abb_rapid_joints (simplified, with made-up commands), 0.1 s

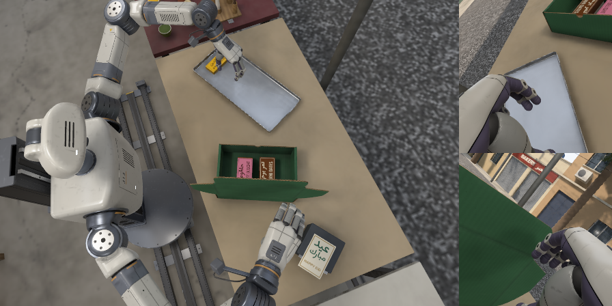R joints 79 64 -38 95 112 -65 -19, 562 -273 284, 36 43 -83, 52 65 56, 64, tips 15 7 124, 21 86 126, 4 87 125, -12 87 122, -27 89 109. L joints 120 68 -106 96 119 -66 -15, 536 308 129, -9 -11 -99, -74 67 -1, 63, tips 15 -8 125, 24 -86 125, 7 -86 126, -10 -40 66, -21 -39 59. Torso joints 509. Base. Camera 452 -320 1029, 2 32 -95, 98 -20 -4
T_ROB_R: MoveAbsJ [78.6,64.0,-37.7,94.6,112.1,-65.0,-19.3], v10, fine, tool0;
T_ROB_R: g_MoveTo 64.3;
T_ROB_R: Set_thumb [14.5,7.2,124.4];
T_ROB_R: Set_index [21.0,86.2,125.8];
T_ROB_R: Set_middle [4.1,86.8,125.4];
T_ROB_R: Set_ring [-12.4,87.0,121.7];
T_ROB_R: Set_little [-27.5,88.9,109.2];
T_ROB_L: MoveAbsJ [119.6,68.3,-105.8,95.5,118.9,-66.5,-15.0], v10, fine, tool0;
T_ROB_L: g_MoveTo 63.3;
T_ROB_L: Set_thumb [15.0,-7.6,124.5];
T_ROB_L: Set_index [23.9,-86.1,125.4];
T_ROB_L: Set_middle [6.5,-85.7,125.8];
T_ROB_L: Set_ring [-9.8,-40.1,66.2];
T_ROB_L: Set_little [-21.3,-39.0,59.2];
Set_torso [509.3];
Set_base [0.0,0.0,0.0];

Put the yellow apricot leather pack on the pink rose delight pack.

T_ROB_R: MoveAbsJ [78.7,64.0,-37.8,94.6,112.0,-65.1,-19.3], v10, fine, tool0;
T_ROB_R: g_MoveTo 64.5;
T_ROB_R: Set_thumb [14.7,6.9,124.4];
T_ROB_R: Set_index [20.9,86.4,125.8];
T_ROB_R: Set_middle [4.0,86.6,125.4];
T_ROB_R: Set_ring [-12.5,87.5,121.7];
T_ROB_R: Set_little [-28.0,89.2,108.9];
T_ROB_L: MoveAbsJ [118.3,71.8,-104.1,88.8,122.6,-73.9,-27.6], v400, fine, tool0;
T_ROB_L: g_MoveTo 63.1;
T_ROB_L: Set_thumb [15.1,-7.7,124.6];
T_ROB_L: Set_index [23.9,-86.3,125.4];
T_ROB_L: Set_middle [6.5,-85.5,125.7];
T_ROB_L: Set_ring [-9.9,-40.1,65.6];
T_ROB_L: Set_little [-21.0,-39.0,59.2];
Set_base [0.0,0.1,0.0];
